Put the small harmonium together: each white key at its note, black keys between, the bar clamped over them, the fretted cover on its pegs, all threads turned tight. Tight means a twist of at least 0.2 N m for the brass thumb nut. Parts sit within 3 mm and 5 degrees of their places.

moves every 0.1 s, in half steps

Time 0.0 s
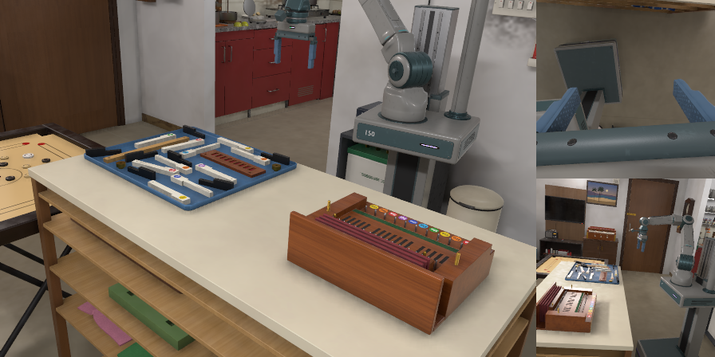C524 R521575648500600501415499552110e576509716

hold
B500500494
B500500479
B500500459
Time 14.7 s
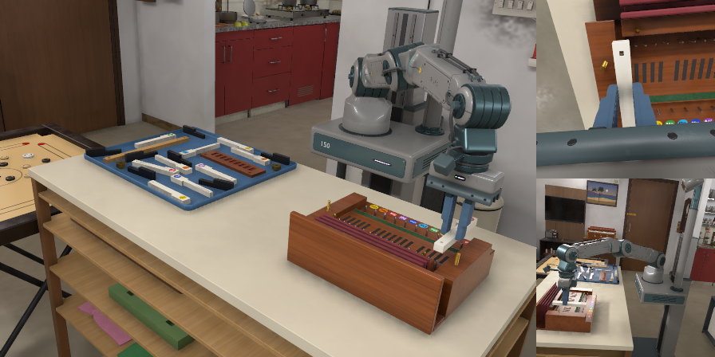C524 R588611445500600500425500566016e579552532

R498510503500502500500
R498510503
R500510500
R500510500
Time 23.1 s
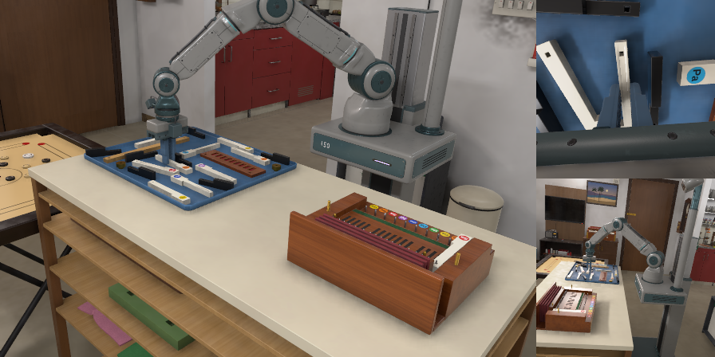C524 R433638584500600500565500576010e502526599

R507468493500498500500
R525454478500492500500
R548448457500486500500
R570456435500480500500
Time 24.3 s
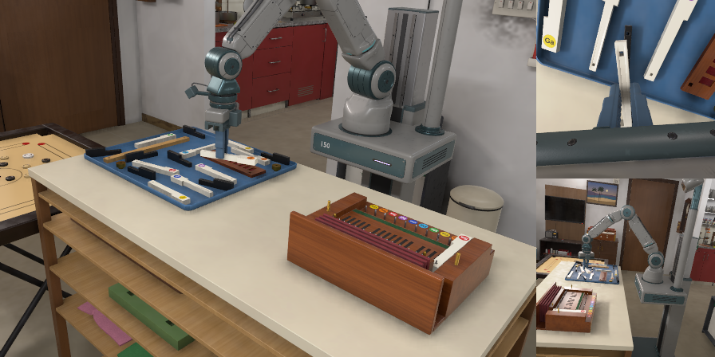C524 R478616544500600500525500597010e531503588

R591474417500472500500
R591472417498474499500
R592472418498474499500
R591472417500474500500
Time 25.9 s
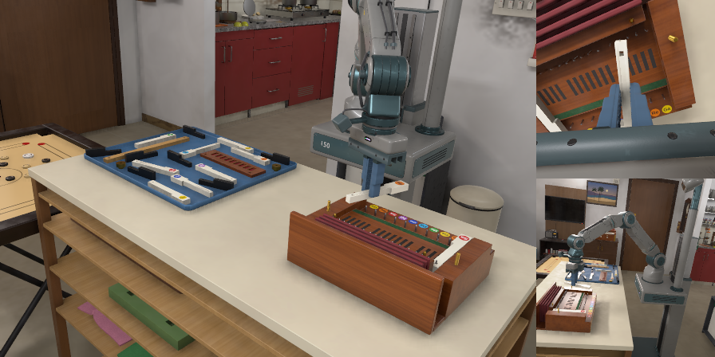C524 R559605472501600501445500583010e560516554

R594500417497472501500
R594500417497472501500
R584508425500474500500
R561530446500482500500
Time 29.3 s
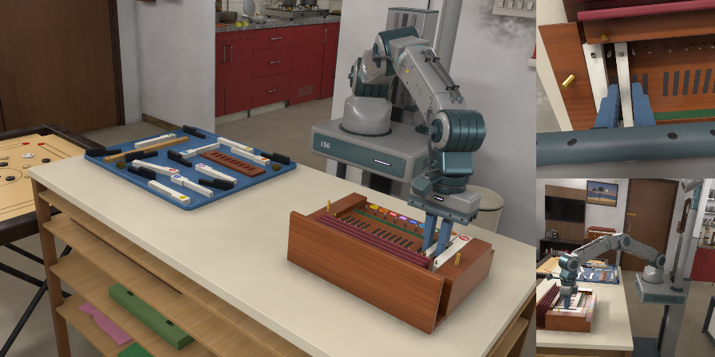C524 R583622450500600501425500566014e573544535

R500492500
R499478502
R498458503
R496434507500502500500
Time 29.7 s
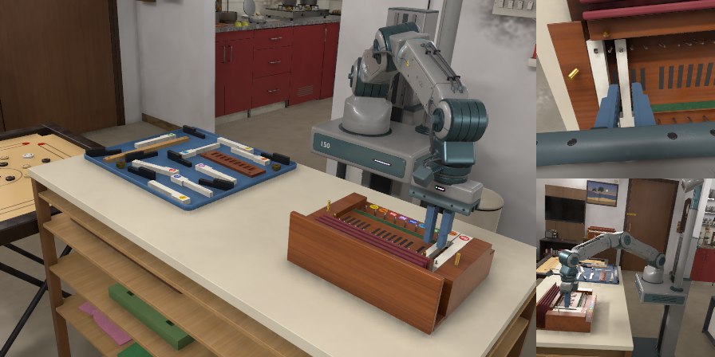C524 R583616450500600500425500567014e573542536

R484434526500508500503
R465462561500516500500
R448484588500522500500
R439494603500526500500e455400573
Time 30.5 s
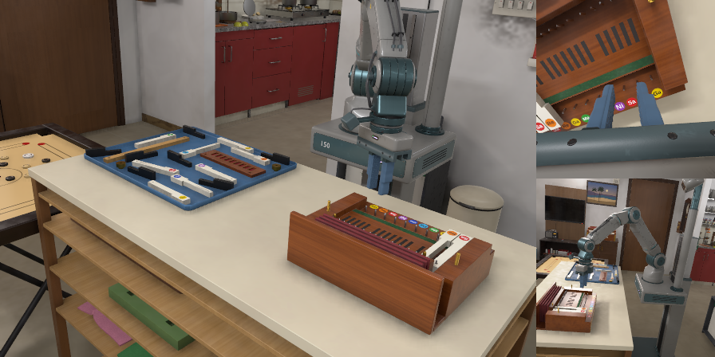C524 R562608485500600500450501587025e561506563

R435500613502528501500
R435500613503528499500
R435502613501528498504
R433504613500528500500
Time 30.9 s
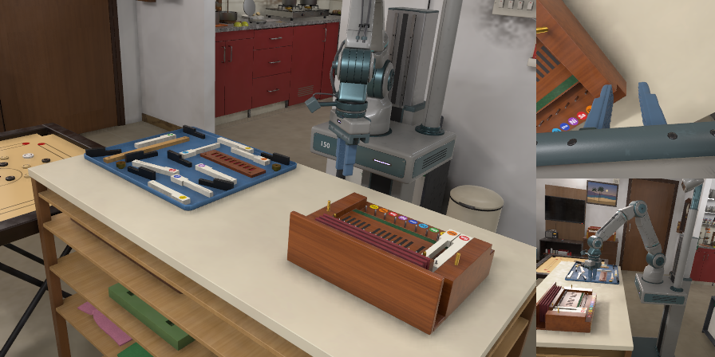C524 R546609513501600499472501596029e559496579

R435508613502528501500
R436512611503528499500
R435514610501528498500
R434516612500530500500
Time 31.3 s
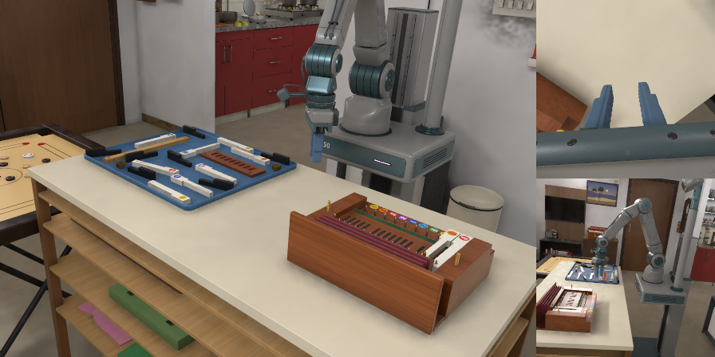C524 R533611534501600500491501600029e558490592

R436518611502530501500
R436518611502528501500
R435518610502528501500
R435518613500528500500
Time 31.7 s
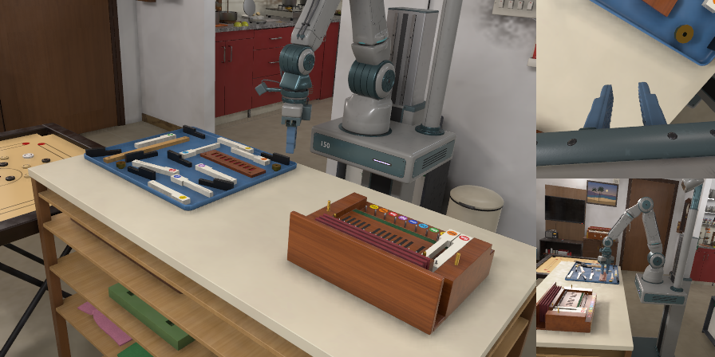C524 R517615561500600500516500599029e556488600

R436518611500528500500
R435518613502528501500
R436520611502528501500
R436520611502528501500
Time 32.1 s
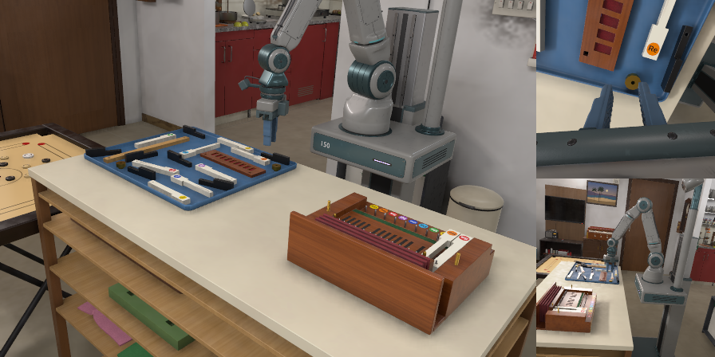C524 R503620585500600499536501593029e550488606

R435518613502528501500
R434518612502528501500
R436518611500528500500e449516534
R438516608500528500500e448518539
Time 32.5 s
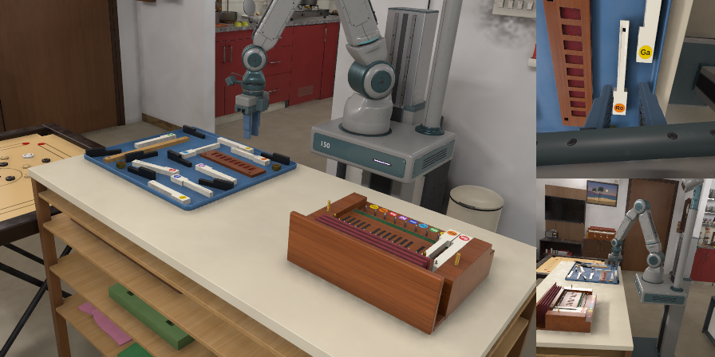C524 R489624609501600499555500583029e539491613

R444516599502526501500e454520533
R459512571502518501500
R476506544502510501500
R490502520
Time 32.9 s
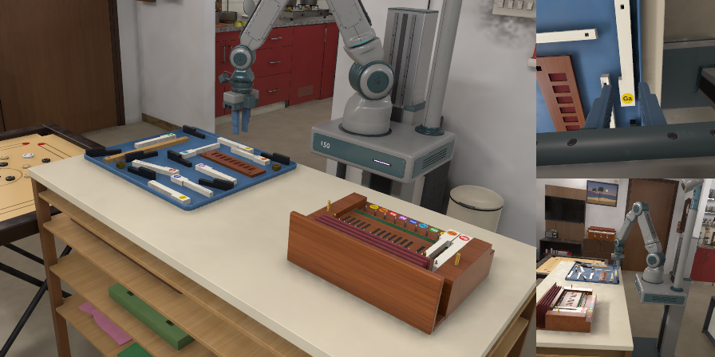C524 R481626622500600500564500576029e532494618

R497502505500502500500
hold
hold
hold
R500500500500500500497
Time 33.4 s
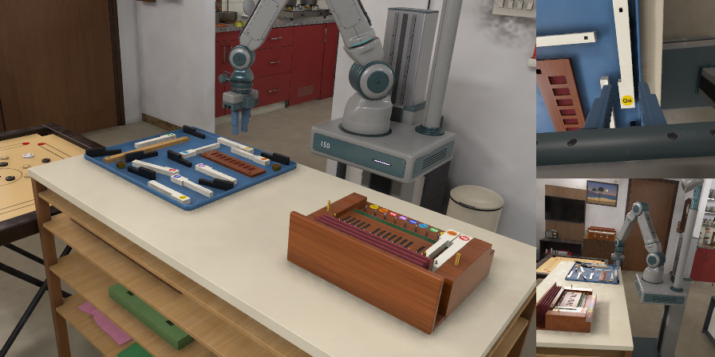C524 R481626623500600500565500576029e531495619

R494506506500500500497
R487514513
R477526521
R471536529
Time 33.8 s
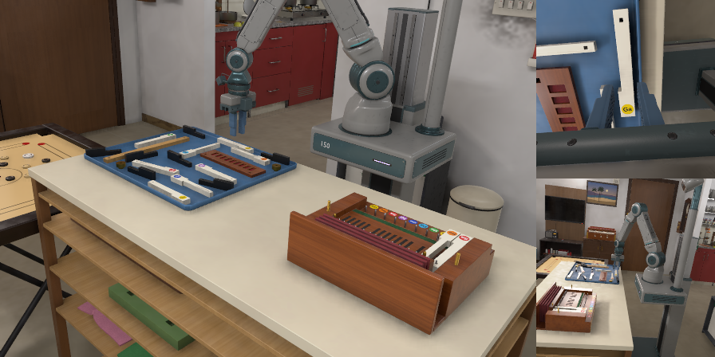C524 R478629626500600499565500576026e527497620

R473538528
R480534521
R490524508502500501500
R496514502
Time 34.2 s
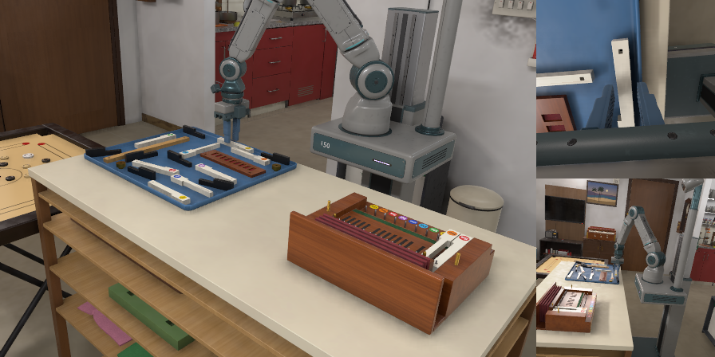C524 R474636630500600500565500576026e519502622

R500506500
hold
hold
R502504501500500500474
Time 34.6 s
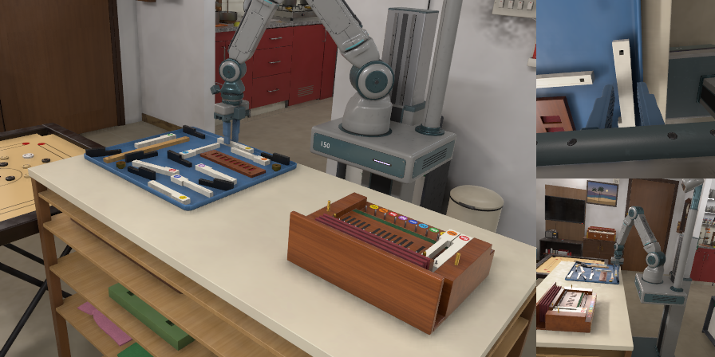C524 R474637630500600500565500576026e519503622

hold
hold
hold
R501496498
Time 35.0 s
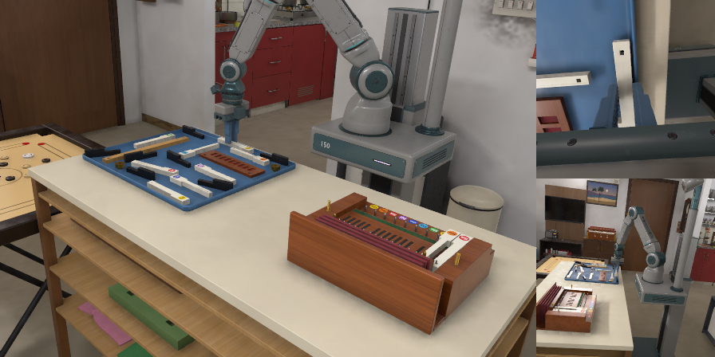C524 R474637630500600500565500576016e519503622

R501484498
R507466488500498500500
R521450466500492500500
R537448436500484500500
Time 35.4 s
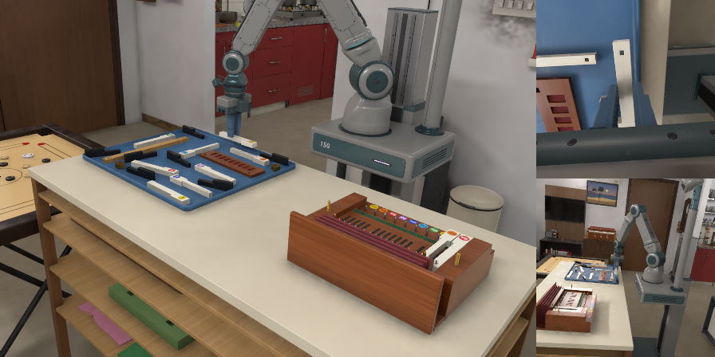C524 R477629625500600500562500579016e525498620

R551460409500478500500
R559472396499474497500
R563474391499472497500
R564474392498472499500
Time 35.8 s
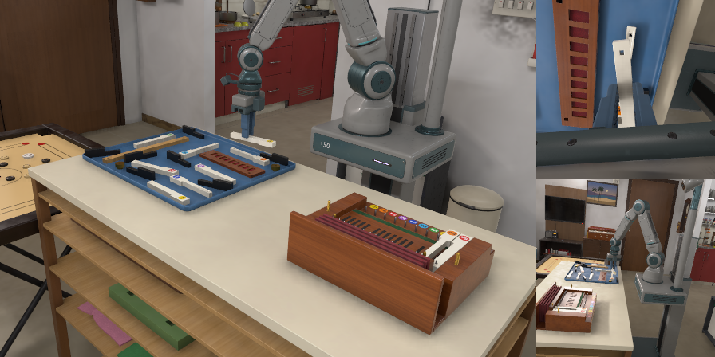C524 R490622602500600500545499589016e538492612

R564474392500474500500
R563476393500474500500
R562476392498472499500
R562474392498472499500
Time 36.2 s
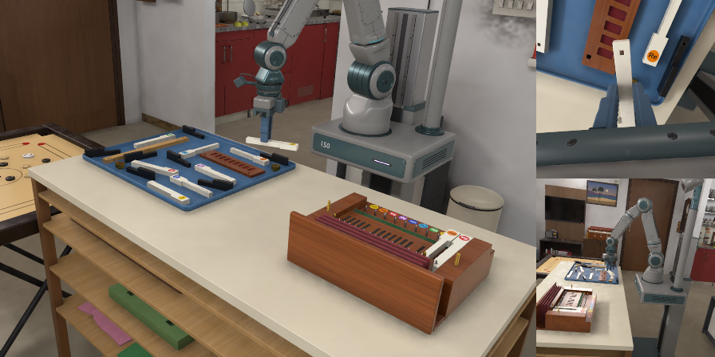C524 R504616579500600501526499597016e549488607

R563474391498474499500
R563474391498474499500
R563474393498472499500
R563474393501472498500
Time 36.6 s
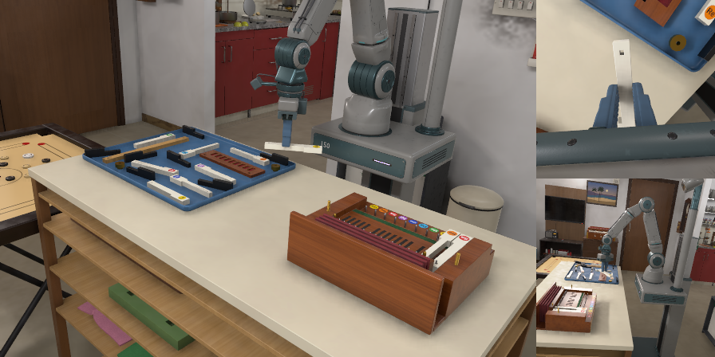C524 R516611559500600500508500600016e556487602

R563474391500472500500
R563478391498474499500
R563480393498474499500e499510464
R563484391500472500500
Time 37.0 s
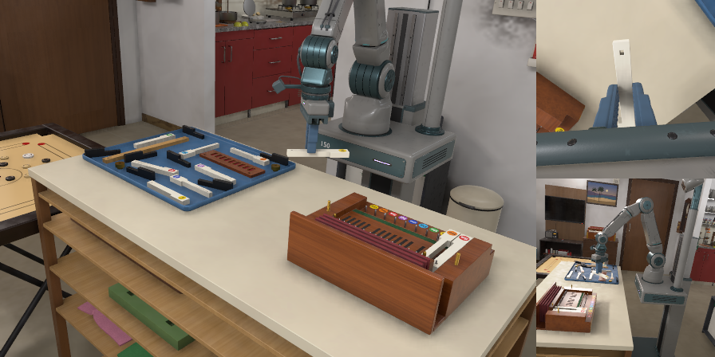C524 R532606533500600501485499599016e558489595

R563490391500472500500
R565496390498472499500
R565498390498472499500
R563498391500472500500
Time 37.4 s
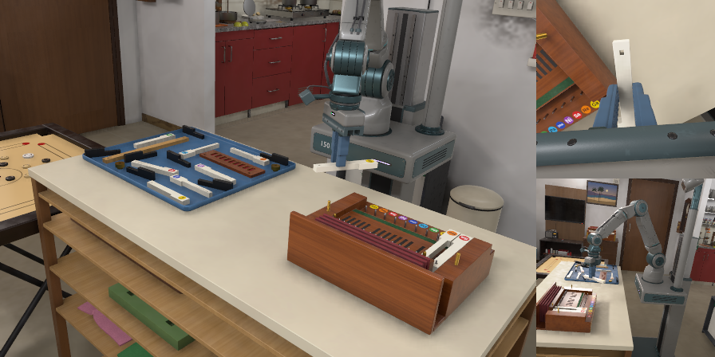C524 R544605512500600501467499594016e558494582

R564500389500472500500
R565500390498472499500
R564500392498472499500
R564500392498472499500
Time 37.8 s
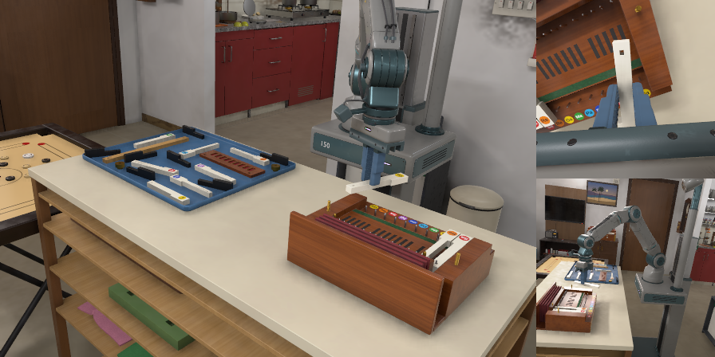C524 R560605485501600501446499584016e560505565

R565500390499472502500
R564500392499474502500
R564500392498472499500
R555512407498476499500
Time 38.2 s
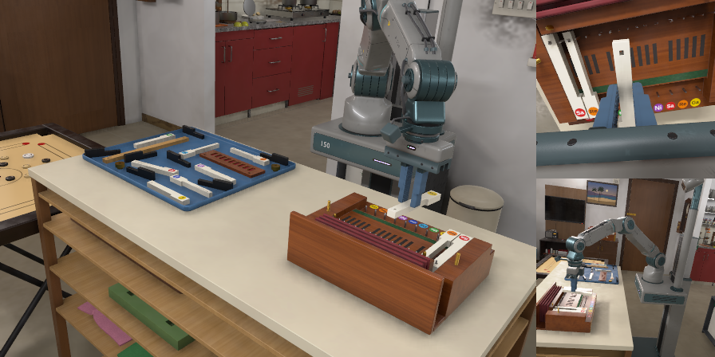C524 R574605462501600501430500571016e566521548

R539532433497484501500
R521540461497490501500
R507532485
R499520497
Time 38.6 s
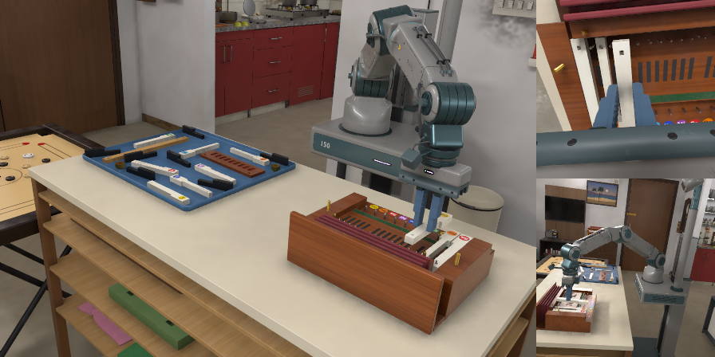C524 R578613454500600501425500567016e570534540

hold
hold
hold
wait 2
R498500499
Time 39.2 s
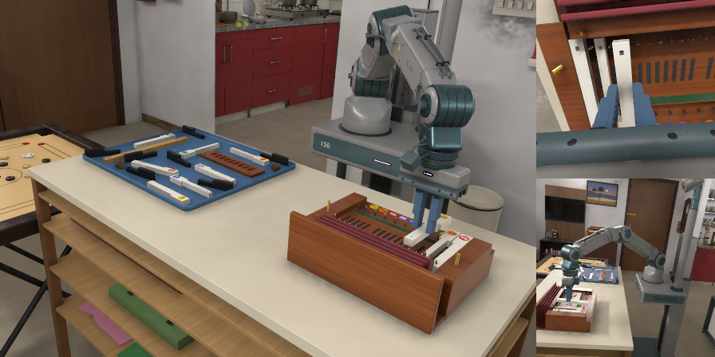C524 R578613455500600500425500567016e569534540

R498502499
R497506498
R497508498
R497510498
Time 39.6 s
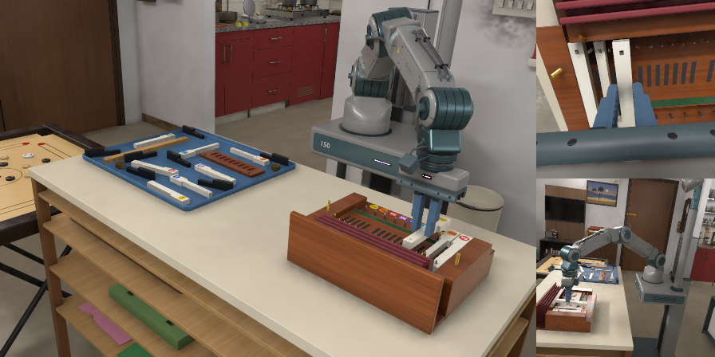C524 R578614454500600500425500567016e569535539

R498512499
R499512502
R499510502
R500496500
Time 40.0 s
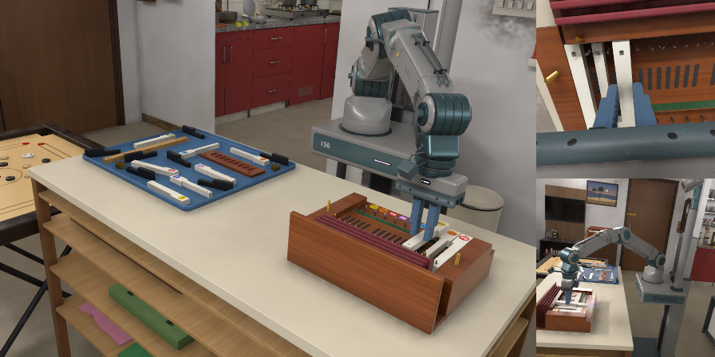C524 R578617454500600500425500567016e569536539

hold
hold
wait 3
R499496502
R499492502
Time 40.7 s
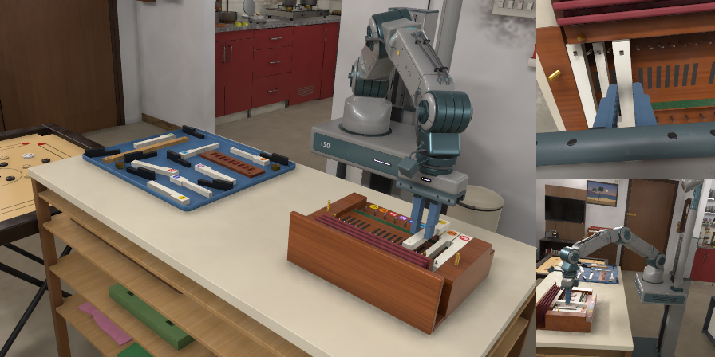C524 R578615454500600500425500567016e569535539

R500488500501500498500
R502486501
R502490501
R501494503
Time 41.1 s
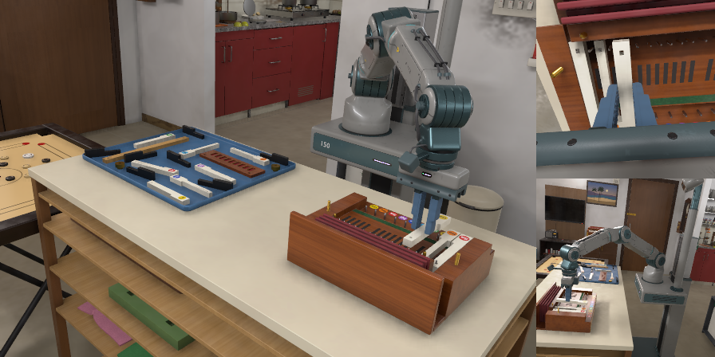C524 R578613454501600501425500567016e569535540

hold
R500498500
hold
hold
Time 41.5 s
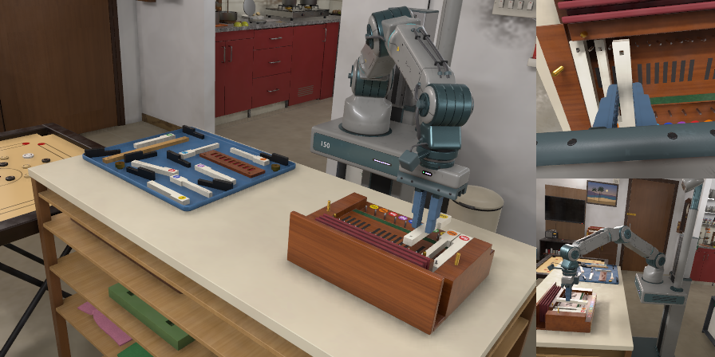C524 R578613454501600501425500567016e569535540

hold
R500502500
R500504500503500499500
R500506500
R498508499501500498500
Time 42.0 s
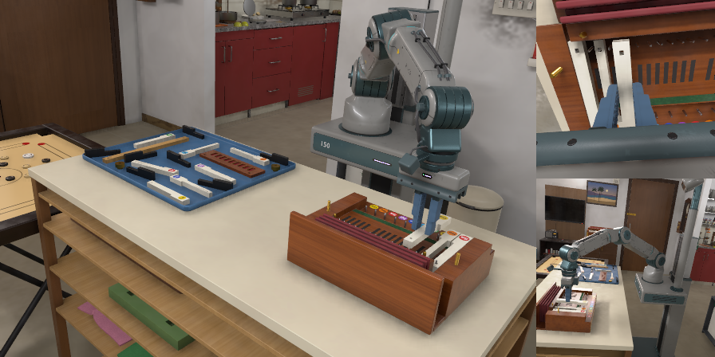C524 R578614454501600502425500567016e569536539

R500508500501498498500
R500510500
R500510500
R500510500
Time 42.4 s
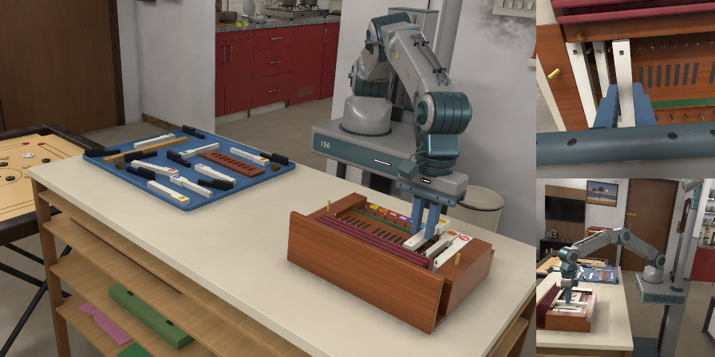C524 R578616454502600502425500566016e569537538

R500510500
R500512500
R500512500
R500510500500502500500
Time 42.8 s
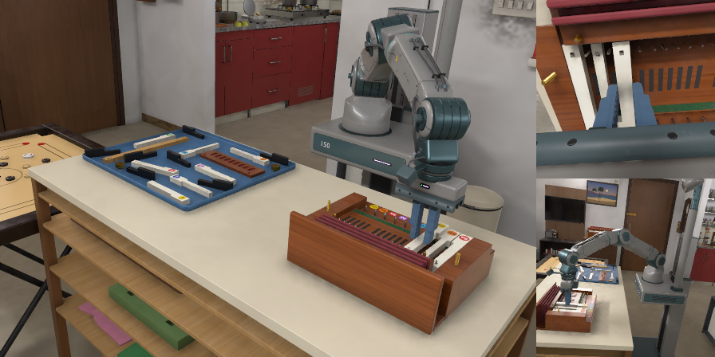C524 R578618454502600503425500566016e569538538

R500510500
R501510503
R499506502
R500502500
R500502500
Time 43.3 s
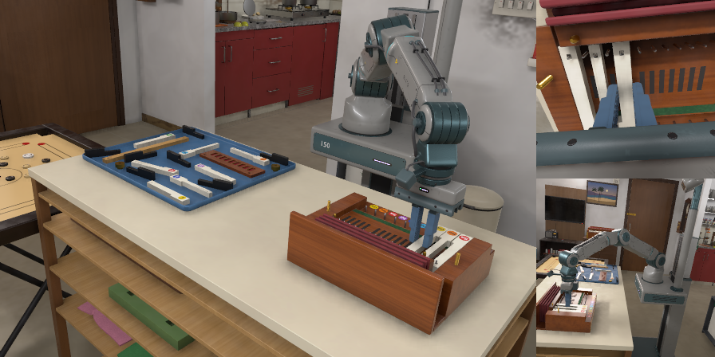C524 R578620454502600503426500567016e569539538

R500500500
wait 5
R500500500500500500510
R500500500500500500504
hold
hold
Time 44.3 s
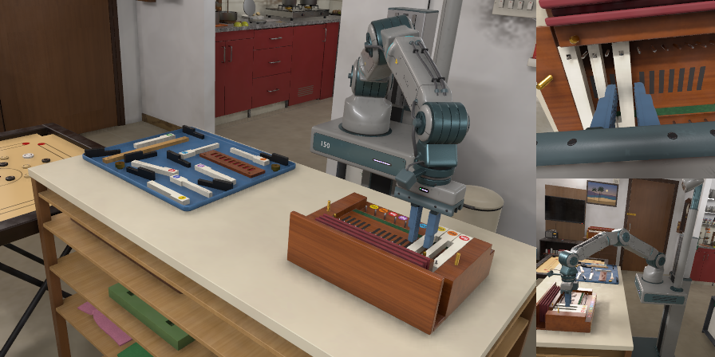C524 R578620454502600503426500567020e569539538

R500498500
R500488500
R499476502
R493454507
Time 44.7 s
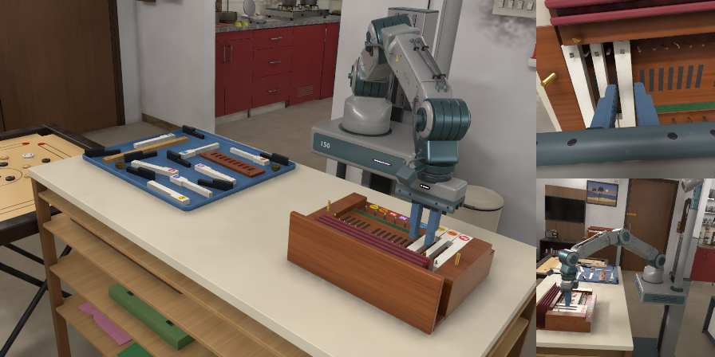C524 R578618454502600502426500567020e569538538

R485436517500500500503
R460448546
R432478576
R415494593
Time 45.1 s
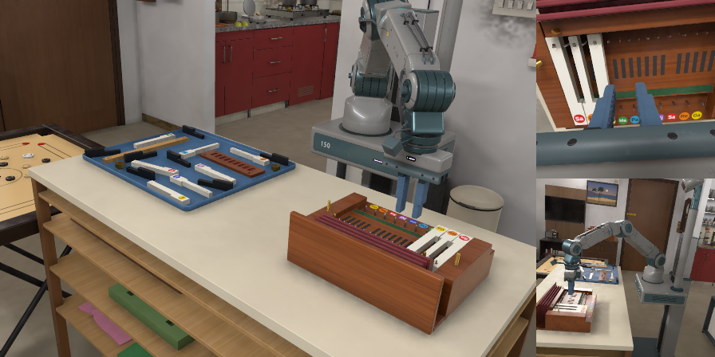C524 R570608463502600502425500567023e564524547

R412498596
R417500597
R417500597500500500503
R415500596
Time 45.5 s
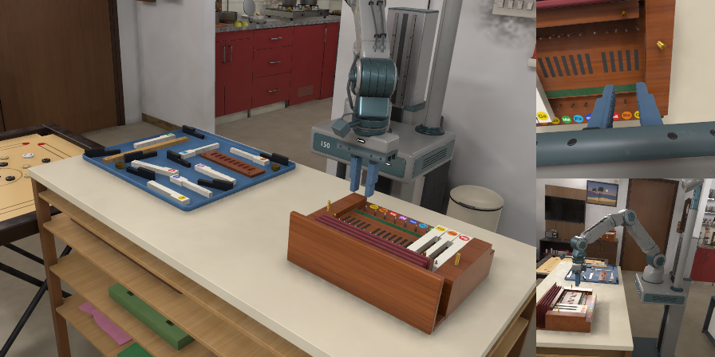C524 R551608484502600502425500567026e554509562

R415498596
R415500596
R415500596
R416500594e469474561
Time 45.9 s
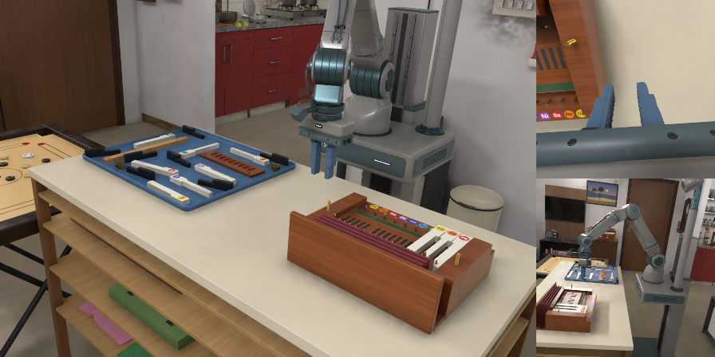C524 R532608505502600501425501567026e548501576

R416500594502498501503
R415502596
R415504596
R415508596
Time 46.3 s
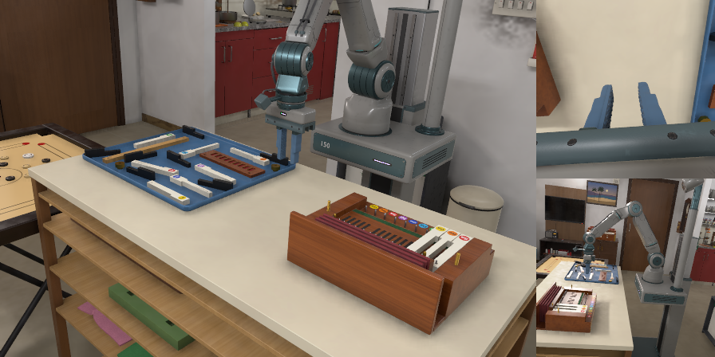C524 R516608523502600502425500566029e543496588

R416510594499500502500
R416514594
R416514594
R415514596
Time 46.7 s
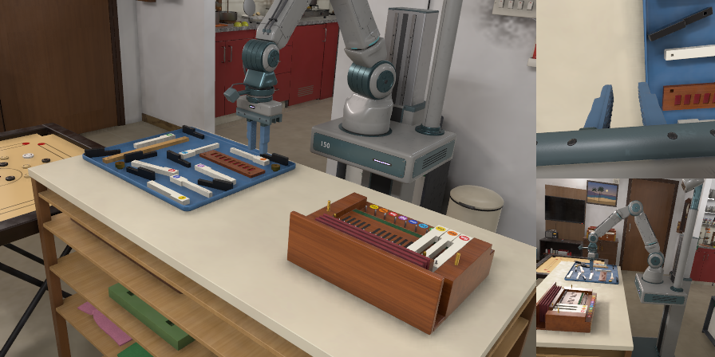C524 R496611546501600501425500566029e537495597

R416514594
R418516595
R418516595
R418516595
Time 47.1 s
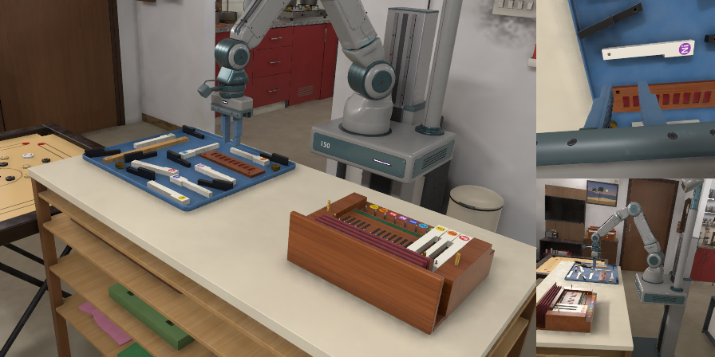C524 R477615566502600501425501566029e530497605

R416514594
R416516594e454522544
R416514594501500503500e453526546
R415514596
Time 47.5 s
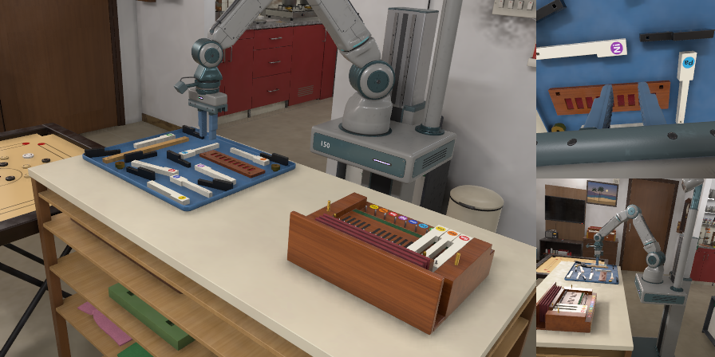C524 R459618587501600500425501566029e520502615

R418514595
R418516595
R416516594
R416516594500498500500
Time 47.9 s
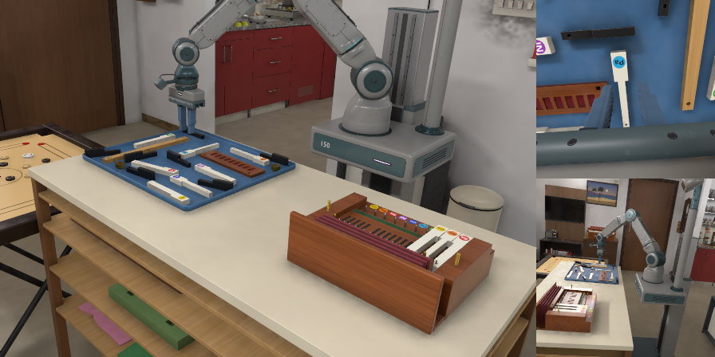C524 R443621605501600500425500566029e510511624

R417514592
R420514592
R423514587501500503500
R440512567
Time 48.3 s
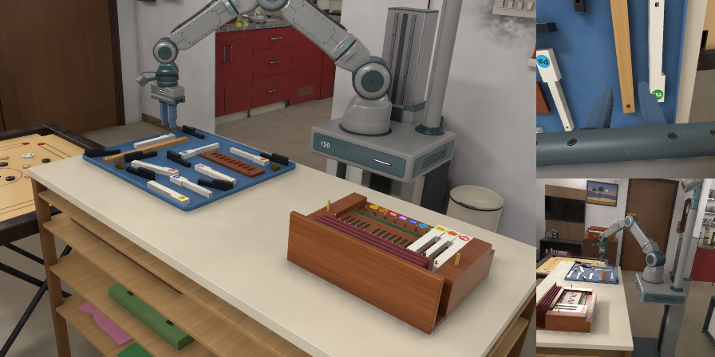C524 R423625627501600500424501565029e500523633

R461508544
R482502522
R495500509
hold
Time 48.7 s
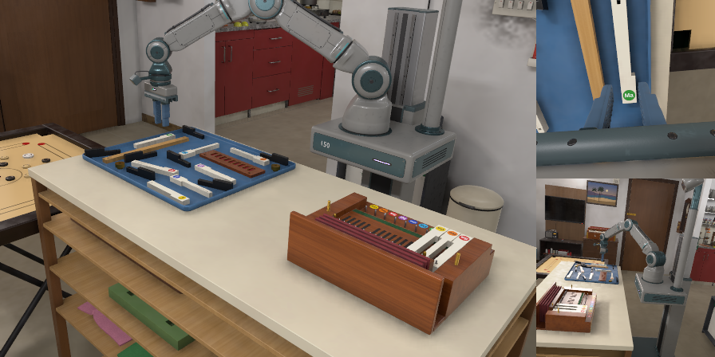C524 R417626633500600500424500565029e497528636

hold
R494506491
R485516482
R475528468
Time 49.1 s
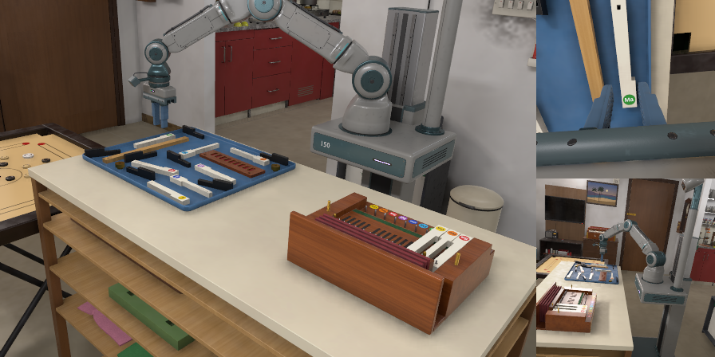C524 R416627631500600500424500565029e495530635

R467536461
R470538465
R478536475
R488526488
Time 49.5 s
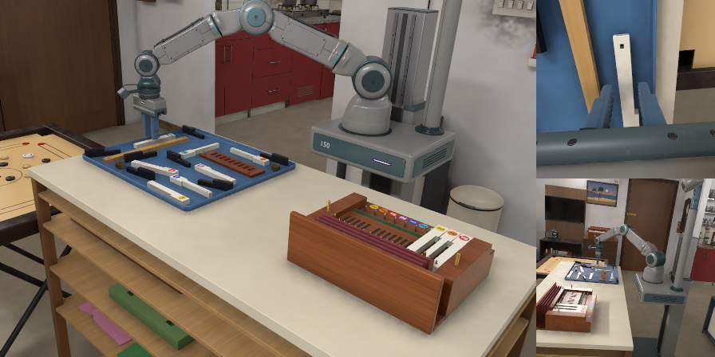C524 R410635624500600500424500565029e490540630

R498516496
R500508500
hold
hold
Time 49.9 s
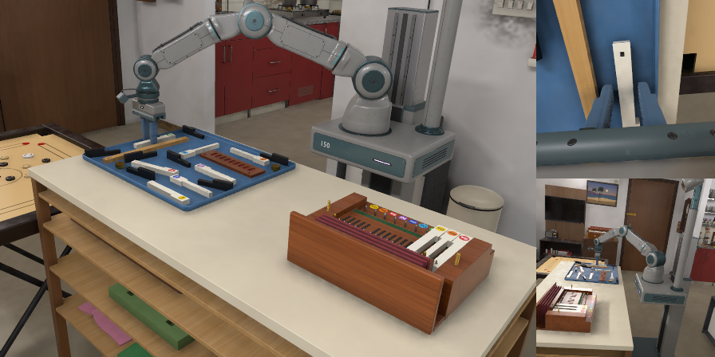C524 R410638624500600500424500565029e489542630

hold
R500498500500500500471
hold
hold
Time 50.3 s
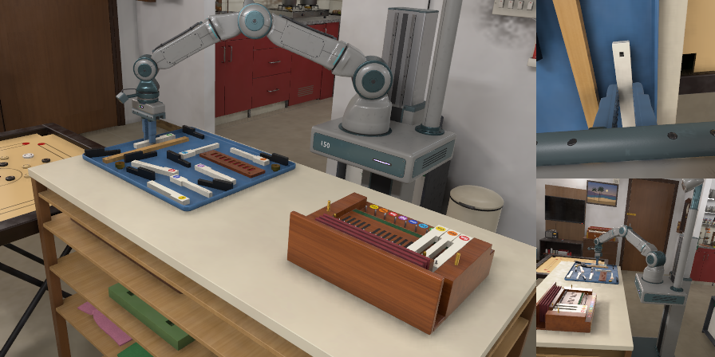C524 R409637624500600500424500565016e489542630

hold
R502498501
R502488501
R504472498
R520456479
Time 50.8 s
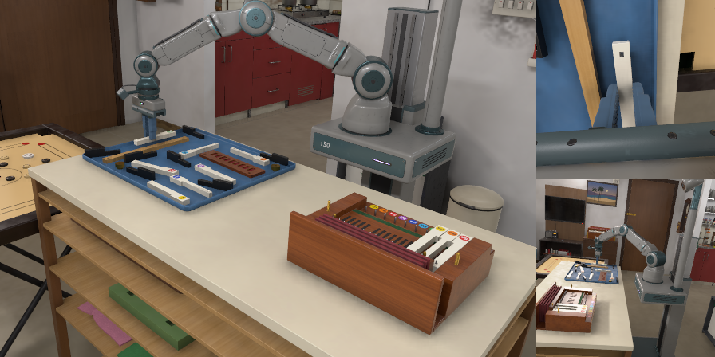C524 R410634623500600500424500565016e490540630

R540448459
R564456434
R582470416
R589478409
